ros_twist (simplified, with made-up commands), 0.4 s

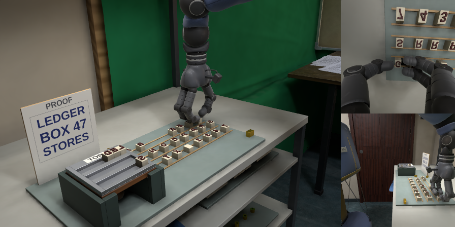R 832 -323 27, 0 0 -100, -12 99 0, 19, tips 0 -21 158, 15 20 160, -15 20 160. Base. Camera 125 316 421, 74 -56 -37, -62 -79 -5

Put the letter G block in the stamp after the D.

twist: {linear: {x: 0.002, y: -0.002, z: 0.001}, angular: {x: 0.00, y: 0.00, z: 0.02}}
gripper: {position: 0.008}
thumb: {thumb_x: 0.000, thumb_y: 0.013, thumb_z: 0.000}
index: {index_x: 0.000, index_y: -0.012, index_z: 0.000}
middle: {middle_x: 0.000, middle_y: -0.012, middle_z: 0.000}
cmd_vel: {linear: {x: 0.000, y: 0.000}, angular: {z: 0.000}}
